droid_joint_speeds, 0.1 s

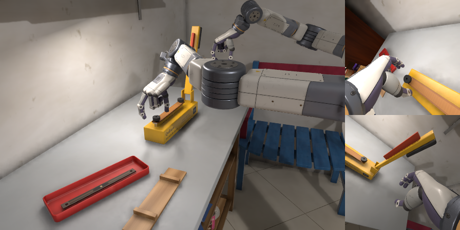R joints 93 56 -71 101 -110 84 -138, 600 -274 224, 0 0 -100, 100 3 0, 44, tips 15 17 125, 24 76 125, 6 76 125, -10 40 66, -22 39 60. L joints 92 11 -88 60 54 -103 104, 698 125 116, 0 0 -100, -50 -87 0, 74, tips 15 -3 125, 24 -90 126, 6 -95 125, -10 -40 66, -21 -40 59. Torso joints 587. Base. Camera 225 806 475, 46 -78 -41, -87 -50 -3

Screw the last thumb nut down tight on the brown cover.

[0.00, 0.00, 0.00, 0.00, 0.00, 0.00, 0.00, 0.54, 0.000, 0.000, 0.000, 0.000, 0.000, 0.000, 0.000, 0.000, 0.000, 0.000, 0.000, 0.000, 0.000, 0.000, 0.000, -0.02, -0.01, 0.00, -0.02, -0.01, 0.02, 0.00, 0.37, 0.001, -0.058, 0.002, 0.000, 0.049, 0.001, 0.000, 0.041, 0.000, 0.000, 0.000, 0.000, 0.000, 0.000, 0.000, 0.000, 0.000, 0.000, 0.00]
